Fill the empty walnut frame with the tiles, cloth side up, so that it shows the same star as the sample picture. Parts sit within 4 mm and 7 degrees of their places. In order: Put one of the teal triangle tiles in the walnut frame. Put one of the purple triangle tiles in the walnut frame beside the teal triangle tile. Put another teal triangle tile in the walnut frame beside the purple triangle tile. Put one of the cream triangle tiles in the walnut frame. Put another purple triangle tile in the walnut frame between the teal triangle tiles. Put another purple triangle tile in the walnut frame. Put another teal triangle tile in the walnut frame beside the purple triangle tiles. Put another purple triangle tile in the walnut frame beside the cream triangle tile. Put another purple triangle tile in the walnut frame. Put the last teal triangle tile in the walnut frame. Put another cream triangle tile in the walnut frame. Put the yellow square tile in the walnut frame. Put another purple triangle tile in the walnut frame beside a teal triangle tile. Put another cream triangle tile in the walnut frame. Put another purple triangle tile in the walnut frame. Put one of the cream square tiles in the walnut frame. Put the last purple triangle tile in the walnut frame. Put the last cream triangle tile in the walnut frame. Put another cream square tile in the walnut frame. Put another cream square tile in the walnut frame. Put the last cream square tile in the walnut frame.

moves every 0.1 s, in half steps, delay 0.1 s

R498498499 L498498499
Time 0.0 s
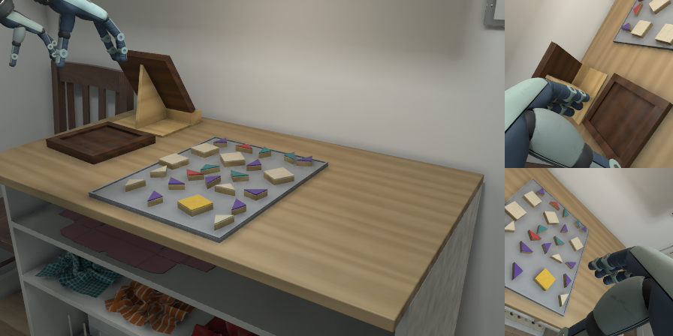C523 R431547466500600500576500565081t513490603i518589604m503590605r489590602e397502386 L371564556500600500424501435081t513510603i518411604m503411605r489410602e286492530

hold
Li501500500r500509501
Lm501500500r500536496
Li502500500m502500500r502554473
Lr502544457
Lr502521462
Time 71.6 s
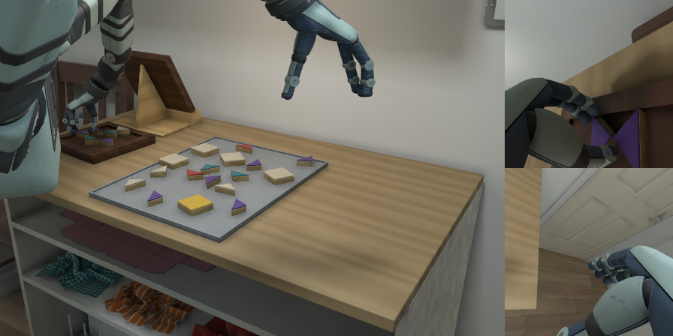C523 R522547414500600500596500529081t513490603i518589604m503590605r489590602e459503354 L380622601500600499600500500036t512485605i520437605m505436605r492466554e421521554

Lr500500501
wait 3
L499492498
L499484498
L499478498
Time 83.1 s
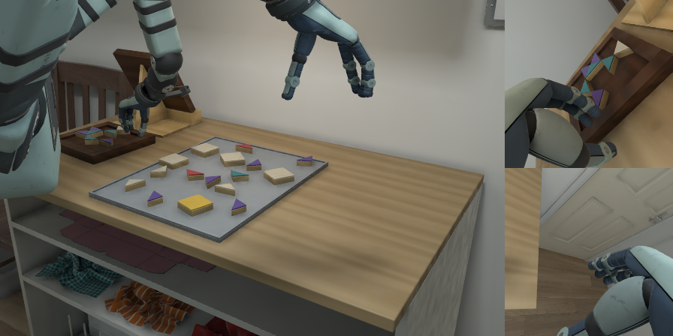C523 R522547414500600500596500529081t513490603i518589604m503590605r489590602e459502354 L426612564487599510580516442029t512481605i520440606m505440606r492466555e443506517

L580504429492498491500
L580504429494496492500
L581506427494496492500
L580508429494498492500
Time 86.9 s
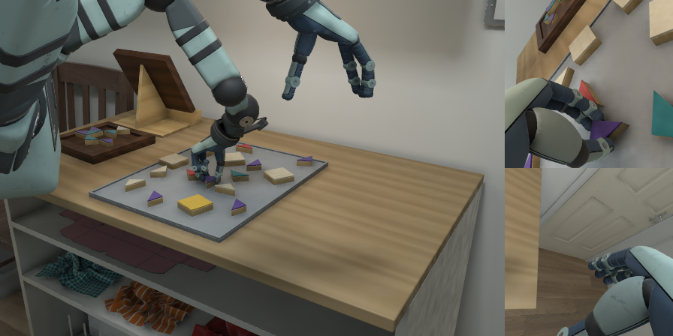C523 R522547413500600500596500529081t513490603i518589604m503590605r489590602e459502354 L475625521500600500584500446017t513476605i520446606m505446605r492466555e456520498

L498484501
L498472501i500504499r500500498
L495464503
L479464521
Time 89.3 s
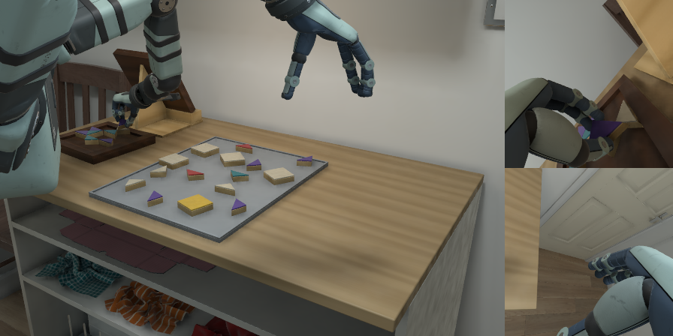C523 R522547414500600500596500529081t513490603i518589604m503590605r489590602e459502354 L409615598468591525572541444017t512476605i521447605m505446606r492465549e448526531

L495502505503502503500
hold
hold
hold
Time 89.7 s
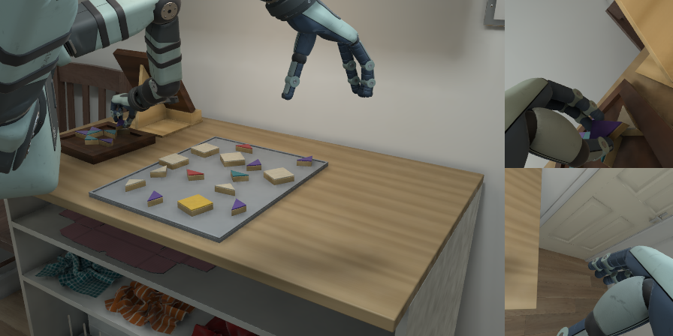C523 R522547414500600500596500529081t513490603i518589604m503590605r489590602e459502354 L408616600466590528570544444017t512476605i521447605m505446606r492465549e449529532

hold
L499500498t501493498
L499500496
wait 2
L498498499
hold
L498502499
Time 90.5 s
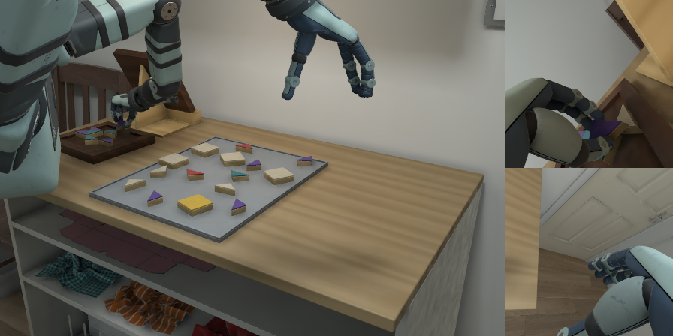C523 R522547414500600500596500529081t513490603i518589604m503590605r489590602e459502354 L408616600466590528570544444017t512476604i521447605m505446606r492465549e449529532

L498508499502498499500
L498512499
L498514499
L498514499
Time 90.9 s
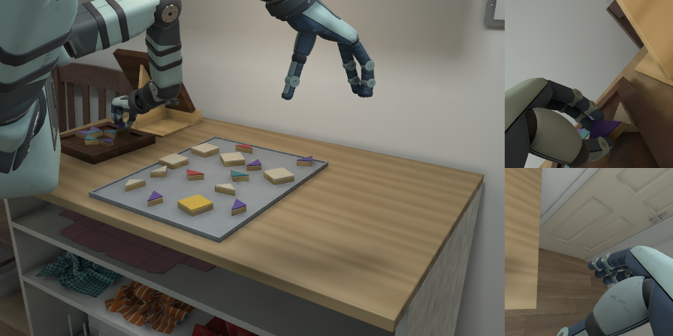C523 R522547414500600500596500529081t513490603i518589604m503590605r489590602e459502354 L408618600467590528571544445017t512476604i521447605m505446606r492465549e449531533

L498514499
L498512499
L498508499
L498504499t501497499i499502499m500502499
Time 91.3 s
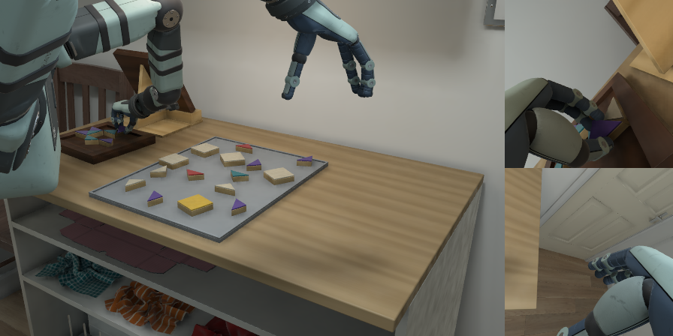C523 R522547414500600500596500529081t513490603i518589604m503590605r489590602e459502354 L408621600467590528571544445017t512476604i521447605m505446606r492465549e450533534

L498502499t501500500i500501500m500501500
L500502500t500501500i500499500m500499500
hold
L496498501t500501500i500498500m500498500
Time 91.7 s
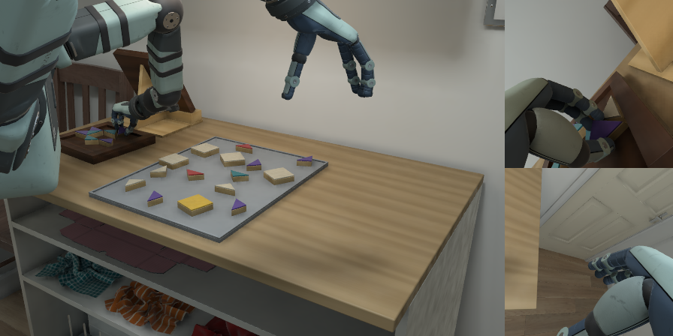C523 R522547414500600500596500529081t513490603i518589604m503590605r489590602e459502354 L408622600467590528571544445019t513477605i521446606m505445606r492465549e450534534

L488496507t500501500m500498500
L485496508t500505500i500495500m500495500
L488498507t500504500r500501503
L493500504t500502500r500501504
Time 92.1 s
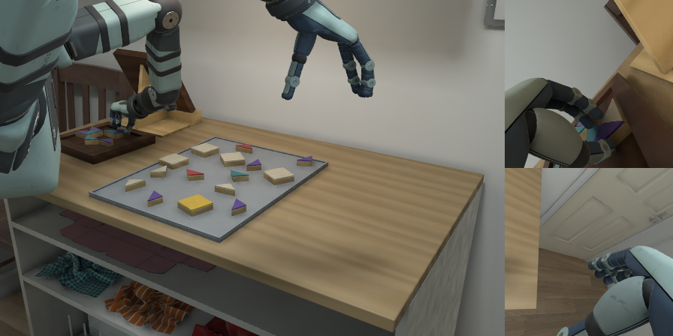C523 R522547414500600500596500529081t513490603i518589604m503590605r489590602e459502354 L407622601467590528571544445023t513479605i521444606m505443606r492465549e449534535

Li499499500r500501505
hold
L498498499
hold
hold
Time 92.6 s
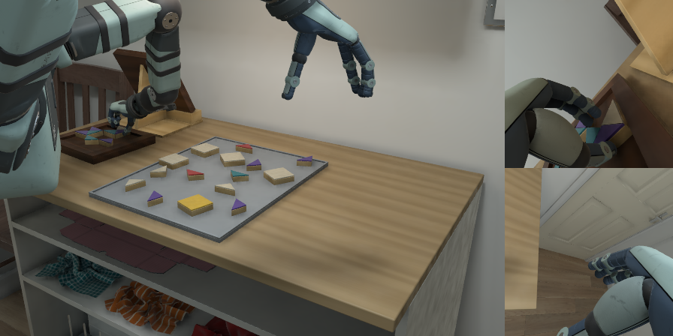C523 R522547414500600500596500529081t513490603i518589604m503590605r489590602e459502354 L406622602467590528571544445028t513481605i520440606m505440606r492466555e449534535

L501492496
L502484494
L501472496
L503464497499502498500t500501500i500499500
L519466491495512495500t500505500i500495500m500496500
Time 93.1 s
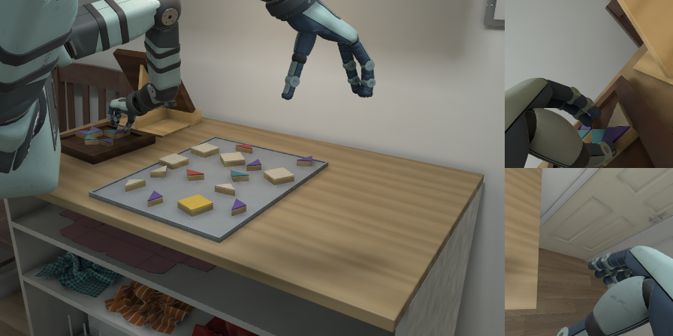C523 R522547414500600500596500529081t513490603i518589604m503590605r489590602e459502354 L406619601467590528571544445028t513481605i520440606m505440606r492466555e448532534

L542474483490524491500
L570482472487530488500
L596486463487532488500
L608492458487532488500
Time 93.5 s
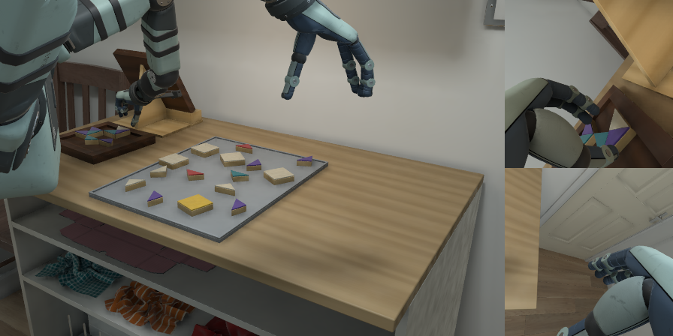C523 R522547414500600500596500529081t513490603i518589604m503590605r489590602e459502354 L416613598476593527565536433036t512485605i520436606m505436606r492466555e447521529

L612494457488530490500
L614496458488530492500
L614498458488528492500
L614500458487528494500e512496458
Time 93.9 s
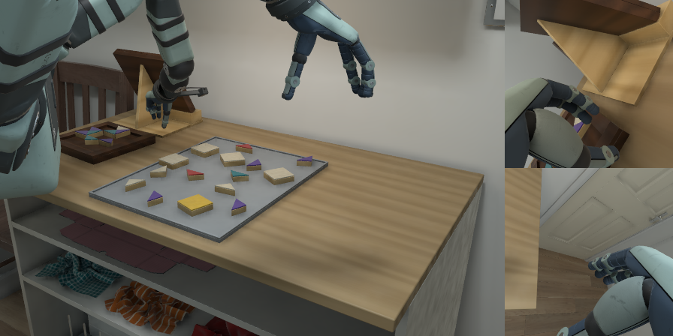C523 R522547414500600500596500529081t513490603i518589604m503590605r489590602e459502354 L440612588488597522549525417037t512486605i520436606m505436606r492466555e449515519

L616500458487528494500e514502458
L614500458489528495500e514506466
L614502458490528497500
L614504458490528497500
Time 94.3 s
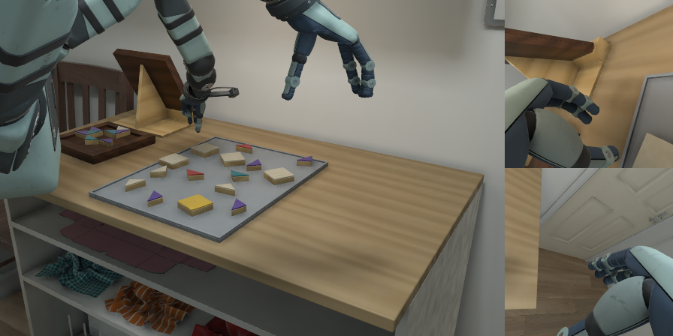C523 R522547414500600500596500529081t513490603i518589604m503590605r489590602e459502354 L462612580495599516534517408037t512486605i520436606m505436606r492466555e451514510

L616504458490528497500
L613504460490526497500
L614504458490528497500
L613506460492528500500
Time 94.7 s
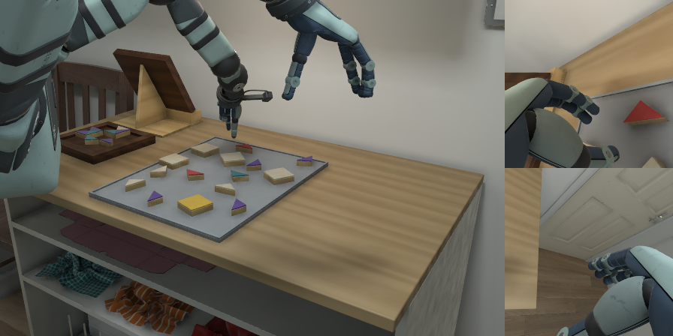C523 R522547413500600500596500529081t513490603i518589604m503590605r489590602e459502354 L487613571499600510515510402037t512486605i520436606m505436606r492466555e454518506

L614508458492530500500
L614508458494530500500
L612510459494532498500
L600512464494530498500
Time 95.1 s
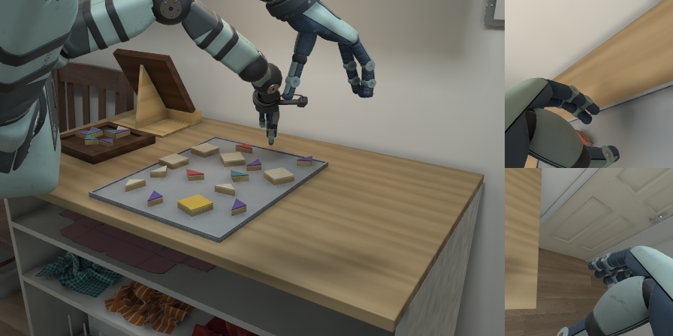C523 R522547413500600500596500529081t513490603i518589604m503590605r489590602e459502354 L514614560500600503491503400037t512486605i520436606m505436606r492466555e459528503

L585512470496528499500
L560512480498526499500
L540514484498522499500
L516508494498512499500
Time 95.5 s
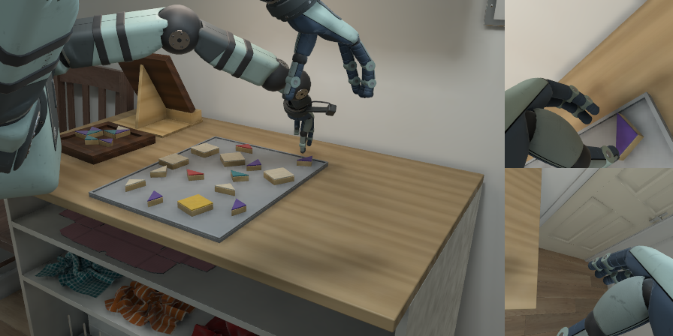C523 R522547413500600500596500529081t513490603i518589604m503590605r489590602e459502354 L533617553500600500471500404037t512486605i520436606m505436606r492466555e462541504

L502502499501504498500
L498498501501502498500
hold
L496500501
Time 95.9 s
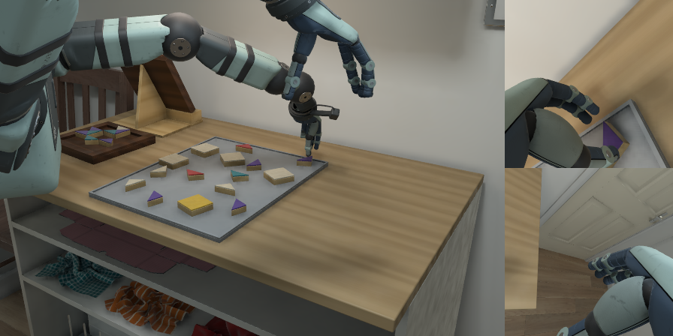C523 R522547413500600500596500529081t513490603i518589604m503590605r489590602e459502354 L536619552500600500465500406037t512486605i520436606m505436606r492466555e462544505

L496510501
L496520501
L498522501
L498520501t500498500i500502500m500502500
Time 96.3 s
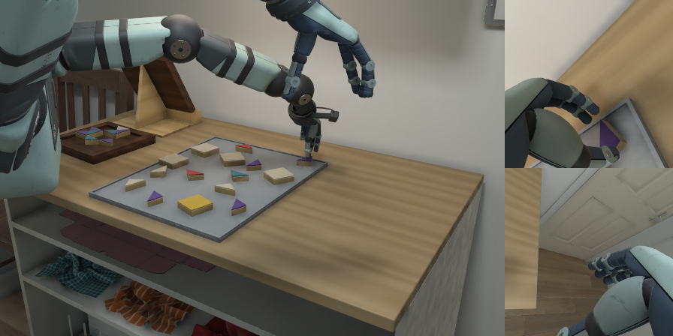C523 R522547413500600500596500529081t513490603i518589604m503590605r489590602e459502354 L536621552501600500465500406037t512486605i520436606m505436606r492466555e462545505

L496514501
L496510499t500497500m500502500
L496504499t500495500i500505500m500505500
Lt500492500i500508500m500508500
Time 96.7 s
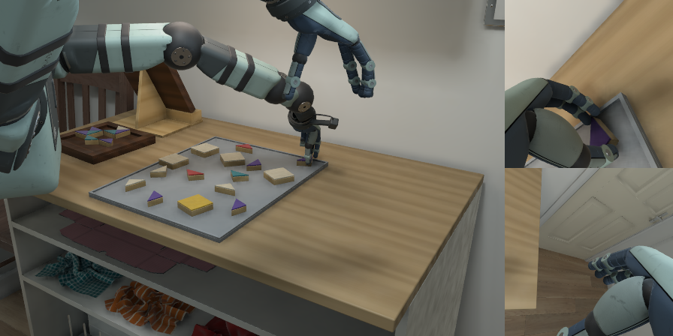C523 R522547413500600500596500529081t513490603i518589604m503590605r489590602e459502354 L536625552500600499465500406034t513484605i520437606m505438606r492466555e462548505

Lt500490500i500510500m500506500
Lt500501500i500506500m500501500
Lt500498499i500502499m500503498
Lt500494498m500506498r500500499
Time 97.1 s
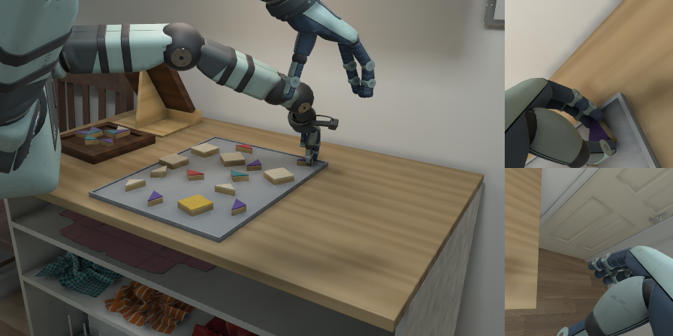C523 R522547413500600500596500529081t513490603i518589604m503590605r489590602e459502354 L536625552501600500465500406024t513480605i520445606m505441607r492466555e462548505

Lm500505498r500500498
hold
L496490501i500501500r500500498
L496480501t500495499r500499498
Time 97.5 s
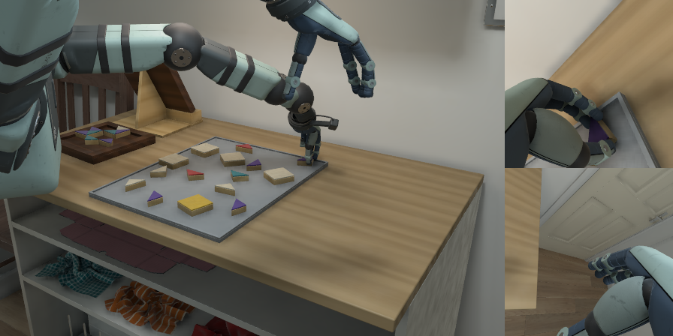C523 R522547413500600500596500529081t513490603i518589604m503590605r489590602e459502354 L536625552500600500465500406023t513479604i520445605m505443606r492466553e462548505

L498470499
L493464502500502500500
L471466508500512500500
L444472515500524500500
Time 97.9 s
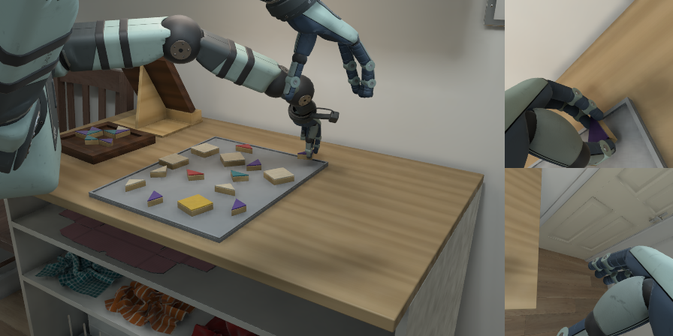C523 R522547413500600500596500529081t513490603i518589604m503590605r489590602e459502354 L535620552501600500465500406023t513479604i520445605m505443605r492465551e462543505

L412476525500532500500
L392482527498534499500
L379488532498534499500
L372492532499532502500e453428541
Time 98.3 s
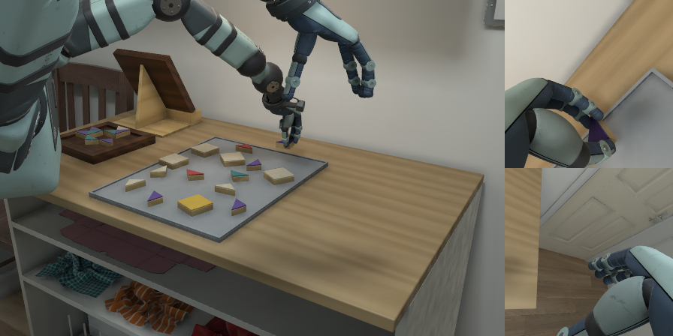C523 R522547413500600500596500529081t513490603i518589604m503590605r489590602e459502354 L520614557501600500446500416023t513479604i520445605m505443605r492465551e456523506

L370494534499530502500e451442548
L367494535499532502500e449452554
L372496534498530499500
L372496532498530499500
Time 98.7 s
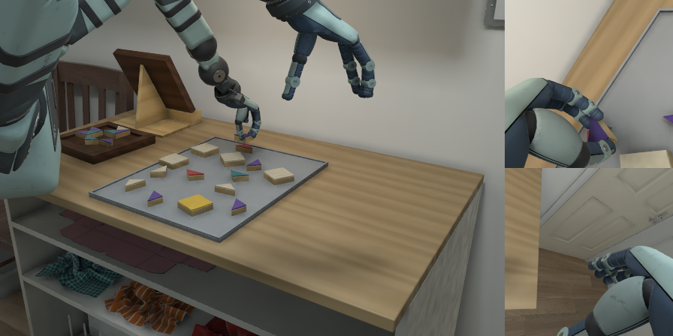C523 R522547413500600500596500529081t513490603i518589604m503590605r489590602e459503354 L493613564501600500427500431023t513479604i520445605m505443605r492465551e445509516

L372498534499530502500
L370498534499530502500
L372500534500530500500
L372502532500532500500
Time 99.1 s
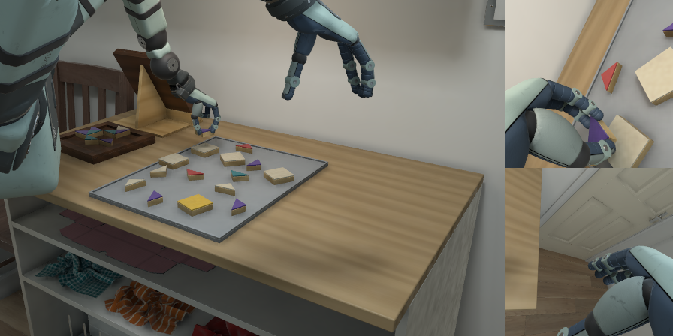C523 R522547414500600500596500529081t513490603i518589604m503590605r489590602e459502354 L466612572501600500414500448023t513479604i520445605m505443605r492465551e431503532

L372502534500532500500e424514568
L372502532500532500500e429520559
L372502532500534500500
L374504533500534500500
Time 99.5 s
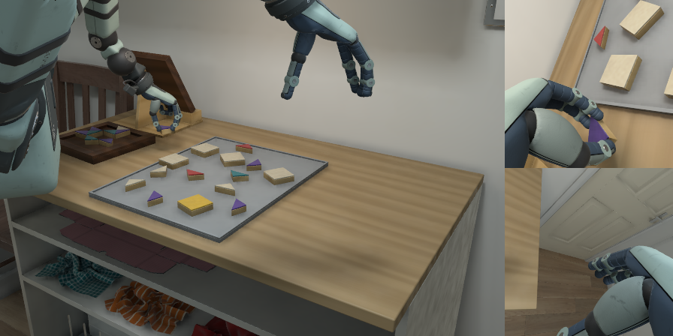C523 R521547414500600500596500529081t513490603i518589604m503590605r489590602e459503354 L439612579501600500405501469023t513479604i520445605m505443605r492465551e414505547

L384508529501534502500
L397510525501532502500
L424512518500528500500
L451514511500524500500t501495499m501503499
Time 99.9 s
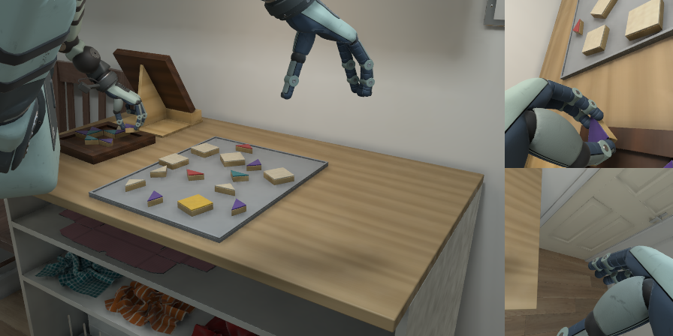C523 R521547414500600500596500529081t513490603i518589604m503590605r489590602e459502354 L415614586500600500400500493023t513479604i520445605m505443605r492465551e399512557

L474510505500516500500
hold
hold
hold
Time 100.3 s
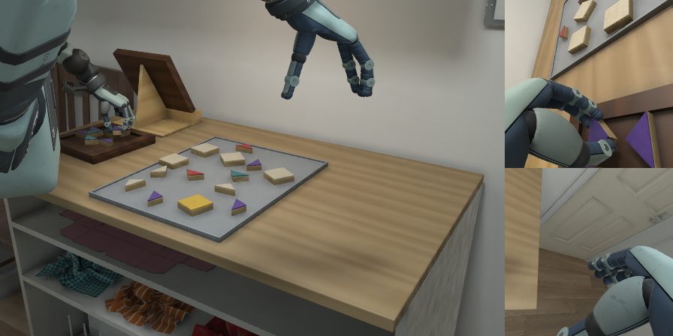C523 R522547414500600500596500529081t513490603i518589604m503590605r489590602e459502354 L408616588501600500400501505023t513479604i521445605m505442605r492465551e394516560

hold
L499504498502494501500
L499510498504492501500
L499512498502494501500
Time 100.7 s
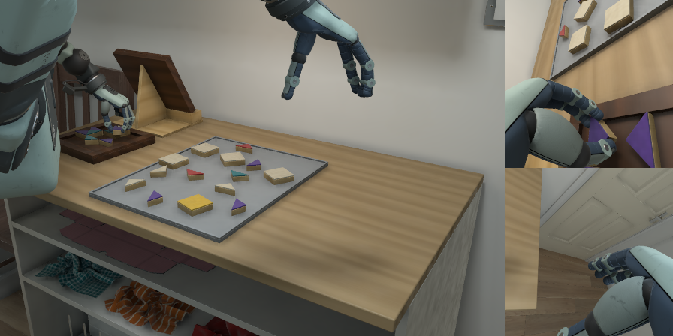C523 R522547414500600500596500529081t513490603i518589604m503590605r489590602e459502354 L408617588501600500400501503023t513479604i521445605m506442605r492465551e394516560

L499512498
L498510499
L498508499
L498506499
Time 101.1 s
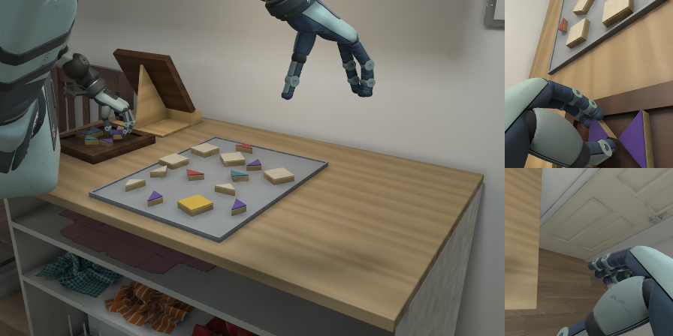C523 R522547414500600500596500529081t513490603i518589604m503590605r489590602e459502354 L408619588500600501400500500023t513479604i521445605m506442605r492465551e394518561

L499504498
L499504496
Lt500496500m500503500
L499500496t500499500m500501500
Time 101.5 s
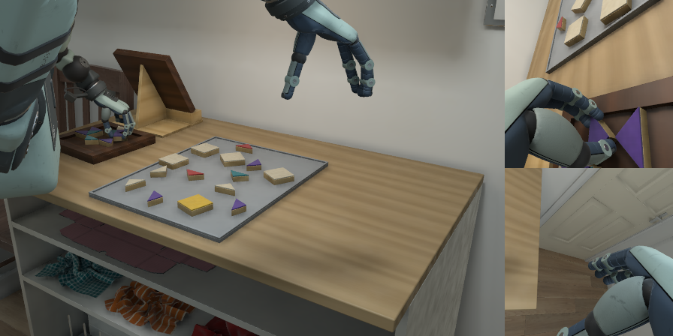C523 R522547414500600500596500529081t513490603i518589604m503590605r489590602e459502354 L408621588500600501400500501023t513479604i521445605m506442605r492465551e394519561

Lt500501500i500499500m500500499
Lm500499500
Lt500501500i500498500m500499500
Lt500501500i500498500m500499500
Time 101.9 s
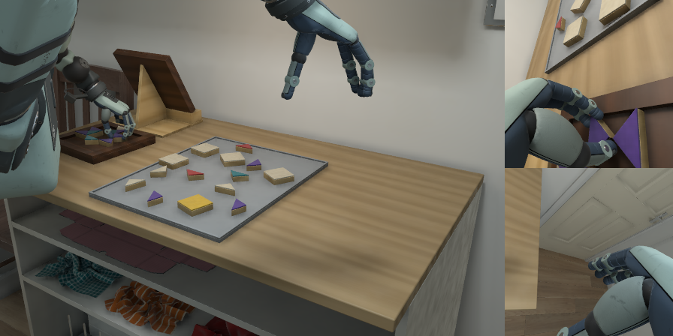C523 R522547414500600500596500529081t513490603i518589604m503590605r489590602e459502354 L408621587500600501400500500025t513480605i521445605m505441605r492465551e394519561

Lt500503500i500496500m500497500
Lt500504500i500495500m500495500
Lt500503500
Li500497500m500498500r500500501
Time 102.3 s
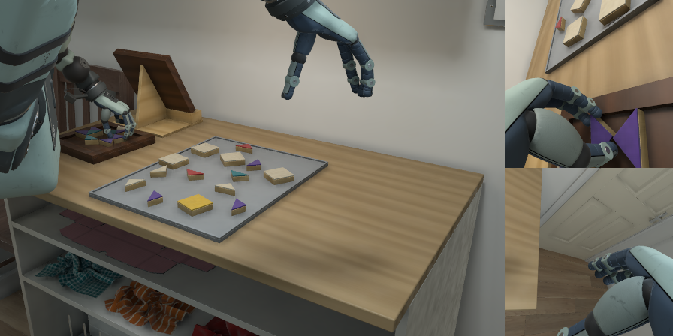C523 R522547414500600500596500529081t513490603i518589604m503590605r489590602e459502354 L408621587500600501400500500031t513483605i521441605m505438606r492465551e394519561

Lm500500499r500501502
Li499499500m500501499r500501503
hold
Lr500500502
hold
